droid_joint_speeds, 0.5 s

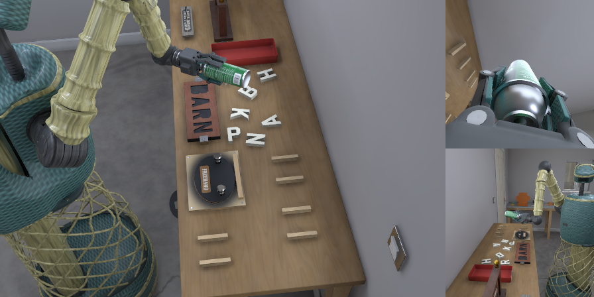R joints 145 -6 28 125 -98 -98 68, 654 -178 322, 51 -86 0, 1 0 100, 64. Torso joints 657. Camera 8 -1323 1470, 31 56 -77, 85 -53 -4

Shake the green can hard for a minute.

[-0.03, 0.16, -0.29, -0.08, -0.31, 0.16, -0.07, 0.51, 0.000]
